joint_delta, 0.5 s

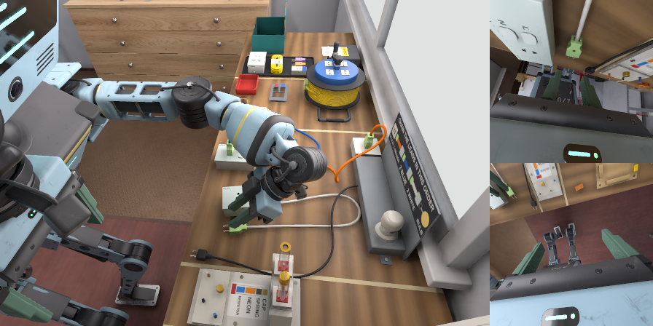R joints 164 41 -82 106 -50 112 -105, 390 -187 315, 0 0 -100, 0 -100 0, 110. L joints 129 5 -96 45 -48 114 -123, 535 51 73, -68 -13 -72, 18 -98 1, 36. Torso joints 264. Base. Camera 634 -314 634, -12 68 -72, 99 13 -5

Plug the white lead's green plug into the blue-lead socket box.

R500500500500501500500500 L503485478464515510478500 B500500500
